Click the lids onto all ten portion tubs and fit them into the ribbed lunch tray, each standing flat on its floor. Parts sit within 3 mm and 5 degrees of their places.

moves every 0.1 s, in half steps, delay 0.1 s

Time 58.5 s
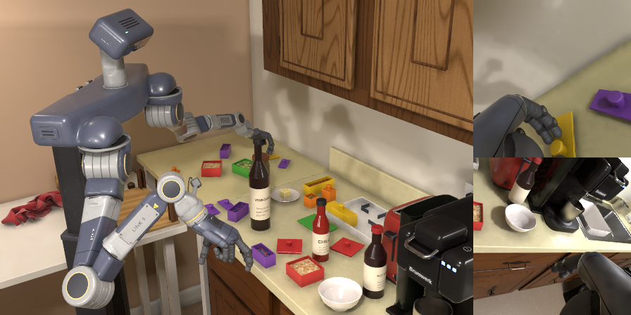C523 R489695539500600500598500479096t515488623i523606624m506606625r490540566l478539560e410694516 L524738811514598511423518438020t515470624i524435625m506436625r490460566l478461559e448676732

Lt500496500i500504500m500504500
Lt500500499i500501500m499500500
Lt500496498i499501499m500501499r500500499
Lt501491497i499503498m500503498r500500497l501500498
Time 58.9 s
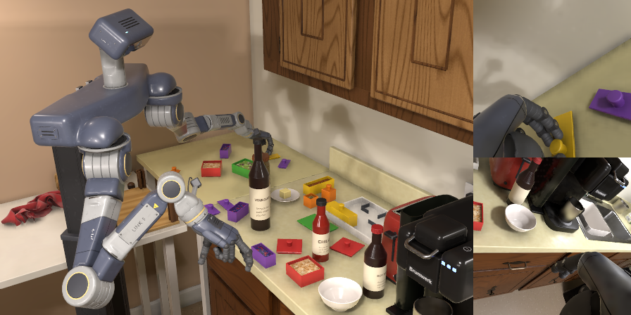C523 R489695539500600500598500479096t515488623i523606624m506606625r490540566l478539560e410694516 L524738811514598511423518438015t515468624i524438626m506438625r490460566l478461559e448676732

L498496499t501488497i499505498m500505498
L498486499r500500497l501499497e494490508
L499474502t501491498r500500497
L503458510500496500500l501500498
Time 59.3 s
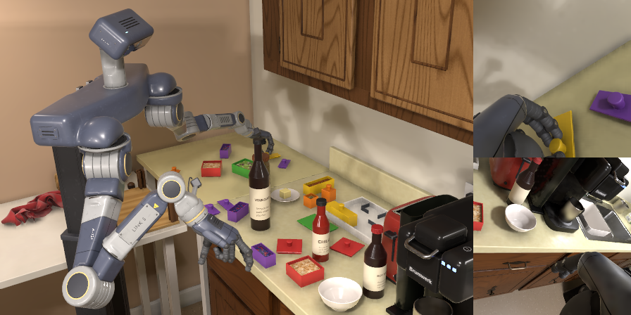C523 R489695539500600500598500479096t515488623i523606624m506606625r490540566l478539560e410694516 L524736812514598511423518438012t515466624i524438625m506439625r490460563l479460556e447675733

L512444517500490500500r500500497l500500498
L526430525500484500500t501491497l500500498
L535420530500478500500
L541420522500472500500r500499497l500499498
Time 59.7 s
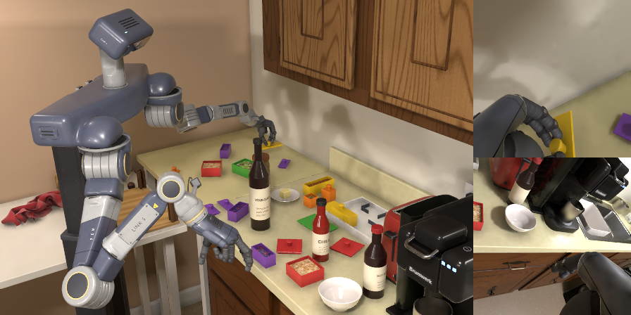C523 R489695539500600500598500479096t515488623i523606624m506606625r490540566l478539560e410694516 L528724817513598512430518431012t515466624i524438625m506439625r490460560l479460554e449669736

L546424506500470500500
L549434480499468502500
L552446457500468500500r500499499l500499499e523460506
L551460435500472500500
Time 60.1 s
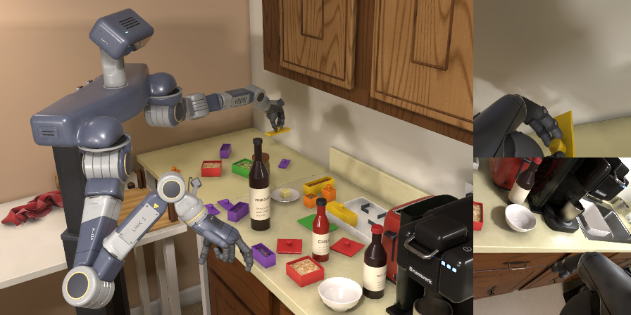C523 R489695539500600500598500479096t515488623i523606624m506606625r490540566l478539560e410694516 L539709816509599514447516417012t515466624i524438625m506439625r490459557l478459552e458658738

L547472417500476500500
L544484408500478500500r499499499l500500499
L541492405498482499500
L539498401498490499500e523498493
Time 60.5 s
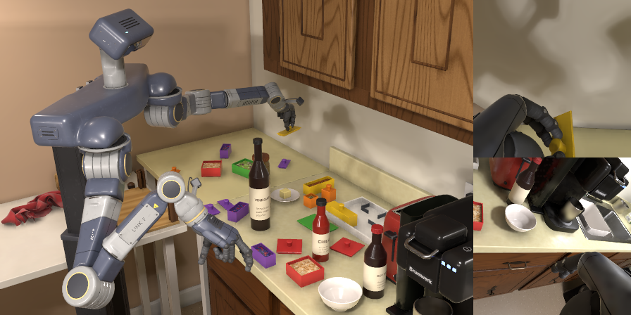C523 R489695539500600500598500479096t515488623i523606624m506606625r490540566l478539560e410694516 L550704798506598516462517409012t515466624i524438625m506439625r490458556l478458551e461654738

L536504402499494502500e523498490
L535508400499500502500e524506489
L531514399497504500500e521512489
L528520400497508500500e517514488
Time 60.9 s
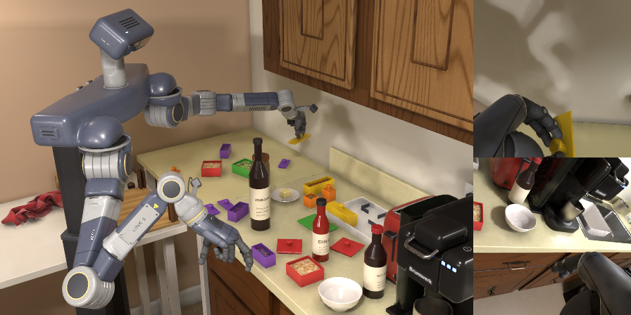C523 R489695539500600500598500479096t515488623i523606624m506606625r490540566l478539560e410694516 L559705776506599516465517408012t515466624i524438625m506439625r490457556l478458551e466654736

L526522401499514502500e517514488
L525524403500518500500e517516488
L523528406500520500500e515520487
L520530406497522500500e515518487
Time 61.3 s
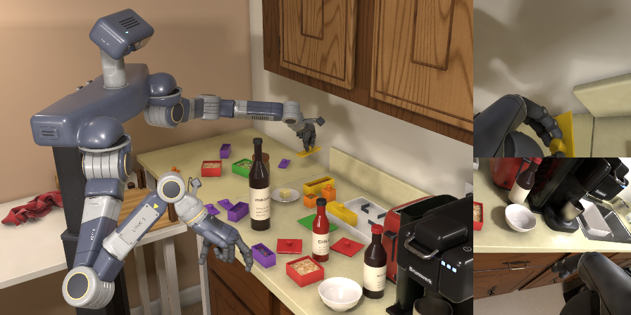C523 R489695539500600500598500479096t515488623i523606624m506606625r490540566l478539560e410694516 L565711754508599515455516412012t515466624i524438625m506439625r490457556l478458551e470658734

L520530409497524500500e515516487
L518526422500522500500e515516487
L513524439500516500500e513516487
L506522457498512499500e510512490
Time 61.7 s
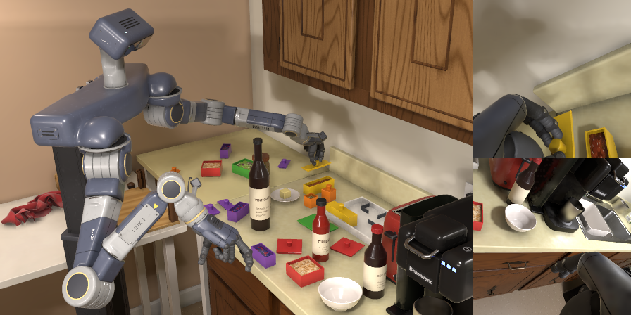C523 R489695539500600500598500479096t515488623i523606624m506606625r490540566l478539560e410694516 L570717736509599513441516421012t515466624i524438625m506439625r490457556l478458551e473662731

L503518474498508499500
L500508487
L498500496500502500500
hold
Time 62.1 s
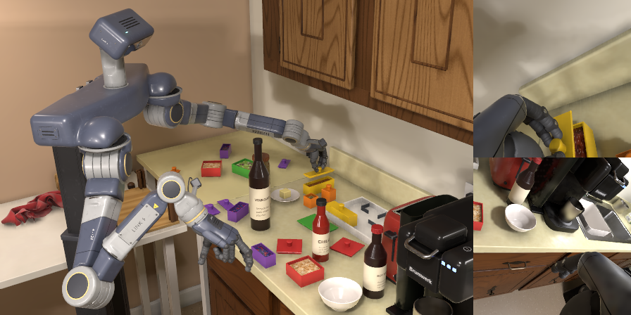C523 R489695539500600500598500479096t515488623i523606624m506606625r490540566l478539560e410694516 L571721731510599512437515424012t515466624i524438625m506439625r490457556l478458551e474664730

hold
L498500496502502497500
L496502492504502495500
L495512493504502495500
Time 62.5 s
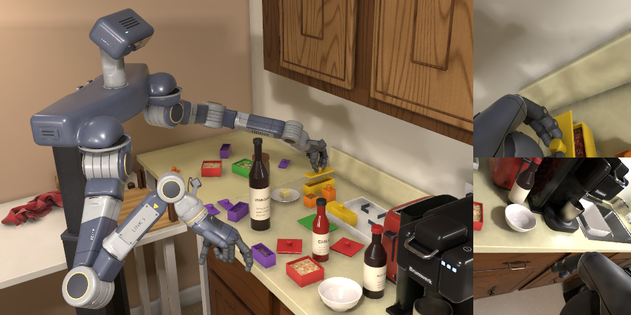C523 R489695539500600500598500479096t515488623i523606624m506606625r490540566l478539560e410694516 L571721730511599513436517425012t515466624i524438625m506439625r490457556l478458551e474664730

L495520496
L496524499
L498520499
L498514499
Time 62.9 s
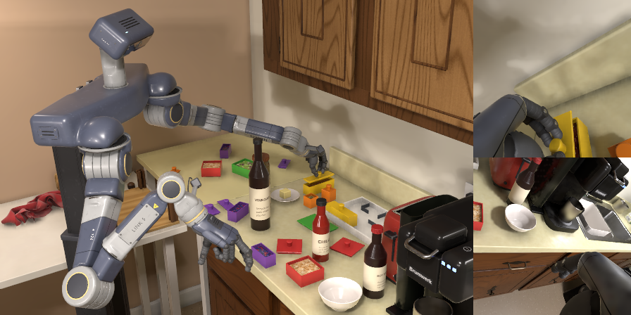C523 R489695539500600500598500479096t515488623i523606624m506606625r490540566l478539560e410694516 L571726730513598514436519425012t515466624i524438625m506439625r490457556l478458551e473667729

L498510499
L497508500
L497506500
L498508499
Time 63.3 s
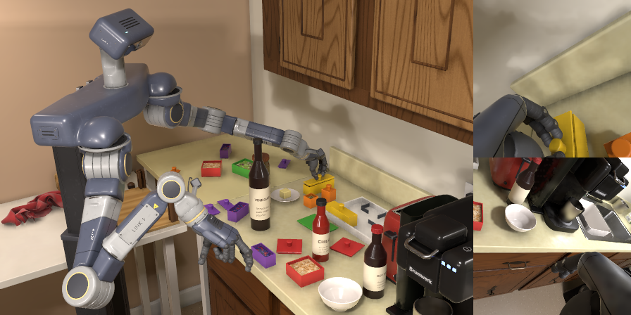C523 R489695539500600500598500479096t515488623i523606624m506606625r490540566l478539560e410694516 L571728730513598514436519425012t515466624i524438625m506439625r490457556l478458551e473668728

L497508498
hold
L497502500t500492498m500505498
hold
hold
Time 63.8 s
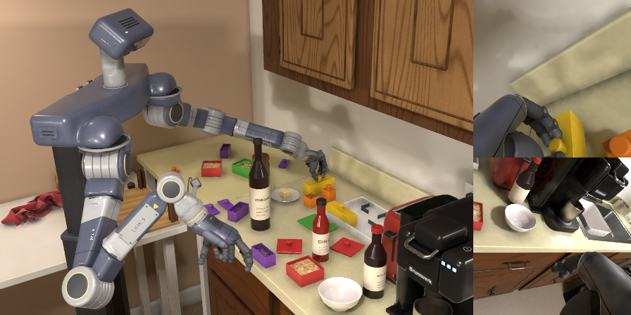C523 R489695539500600500598500479096t515488623i523606624m506606625r490540566l478539560e410694516 L571729730513598514436519425012t515466624i524438625m506439625r490457556l478458551e473669728

L498510499
L498518499e505502497
L497526500
L497532500
L499534502t501492498m500505499
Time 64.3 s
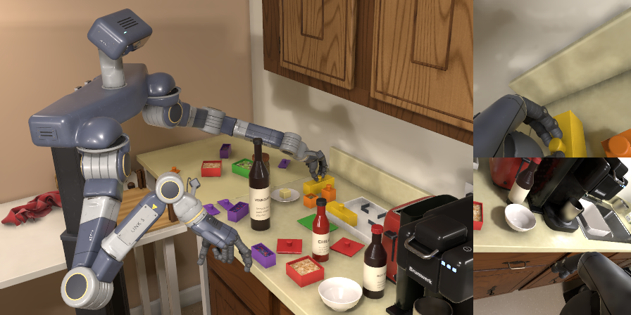C523 R488695538500600500598500479096t515488623i523606624m506606625r490540566l478539560e410694516 L571730730514598514436520425012t515465623i524437625m506439625r490457556l478458551e473669728

L499534502
L499536502
L500534503
L500524503
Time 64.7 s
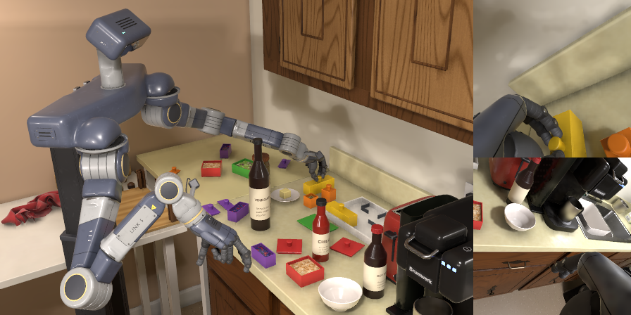C523 R488695538500600500598500479096t515488623i523606624m506606625r490540566l478539560e410694516 L570730730514598514436520426012t515464623i524436625m506437625r490457556l478458551e473669728

L500514503
L500502503
L500490500
L498480499
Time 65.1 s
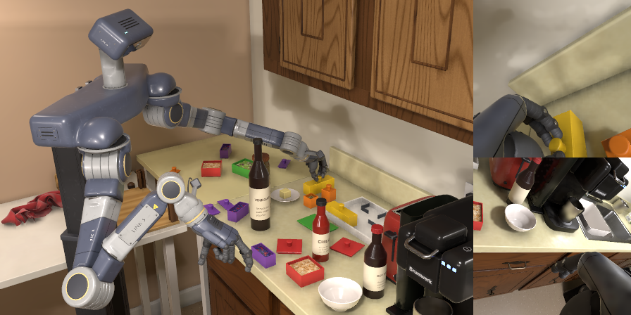C523 R489695539500600500598500479096t515488623i523606624m506606625r490540566l478539560e410694516 L571730730513598514436519425012t515466624i524438625m506439625r490457556l478458551e473669728

L496468499t501489496i499504499m500503498e502482507
L494462501
L496466499
L498474499
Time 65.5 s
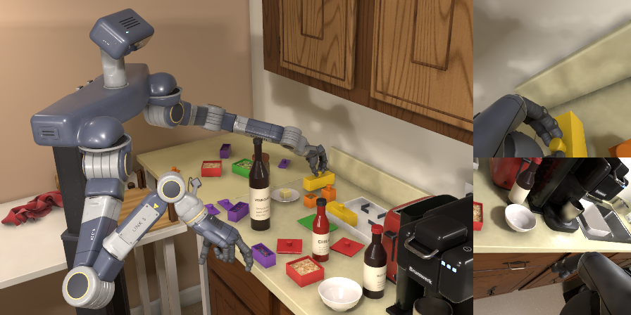C523 R489695539500600500598500479096t515488623i523606624m506606625r490540566l478539560e410694516 L571724730513598514436519425012t515465623i524437625m506438625r490457556l478458551e473666729

L500480500t501491498i499506499
hold
hold
hold
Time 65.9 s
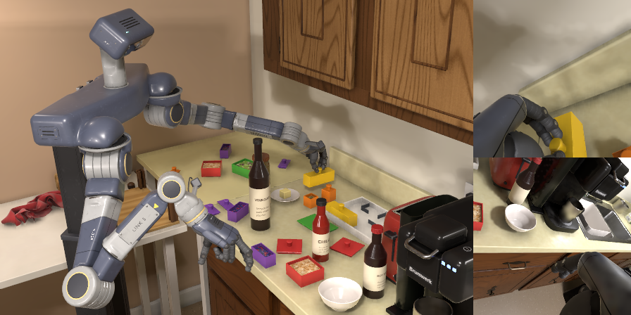C523 R489695539500600500598500479096t515488623i523606624m506606625r490540566l478539560e410694516 L571721730513598514436519425012t515465624i524437626m506438625r490457556l478458551e473665730

hold
L501486493
L506472482
L513460470501502498500
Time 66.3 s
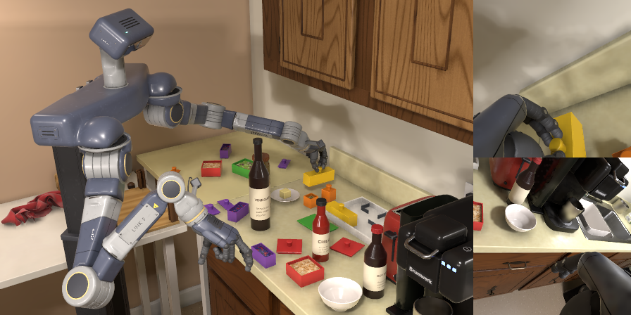C523 R489695539500600500598500479096t515488623i523606624m506606625r490540566l478539560e410694516 L571719729513598514436519425012t515465624i524437626m506438625r490457556l478458551e473664730

L516454460501504498500e528478494
L526454444500504497500e540476485
L536460429e553482471
L542476421501502498500e560490458
